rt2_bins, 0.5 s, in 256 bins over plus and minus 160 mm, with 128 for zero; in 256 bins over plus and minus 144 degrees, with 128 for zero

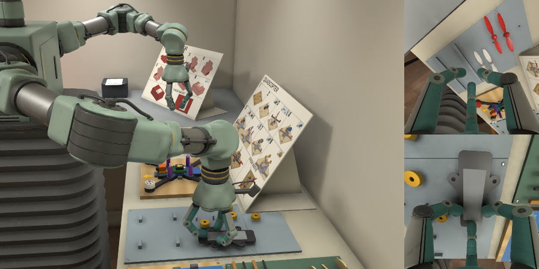R 493 -322 12, 0 0 -100, -50 -87 0, 32, tips 0 -25 132, 22 15 132, -17 10 130. L 448 303 131, 0 0 -100, 100 -5 0, 25, tips 0 21 147, 18 -10 147, -18 -10 146. Base. Camera 364 -1097 572, 12 92 -37, 99 -12 2

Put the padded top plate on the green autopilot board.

0 128 129 138 128 128 128 227 128 129 128 128 126 127 129 127 128 128 128 128 128 128 128 209 128 128 128 128 128 128 128 128 128 128 128 128
